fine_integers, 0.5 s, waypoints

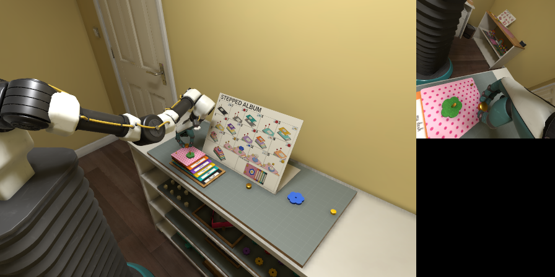R 477 -410 886, 0 0 -100, 8 100 0, 18, tips 15 28 125, 24 60 125, 6 61 125, -10 40 66, -22 39 60. Base. Camera -468 -675 1558, 82 14 -56, 11 -99 -8
47671,-40957,88606,1211,31361,45,1750,1462,2794,12466,2408,5984,12549,629,6104,12549,-1023,3980,6605,-2159,3923,5988,0,0,0

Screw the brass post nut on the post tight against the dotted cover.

47743,-40980,88580,8199,30345,-101,0,1569,4142,12122,2293,5346,12331,636,5689,12313,-1019,3980,6188,-2007,3925,5574,-19,-14,-1
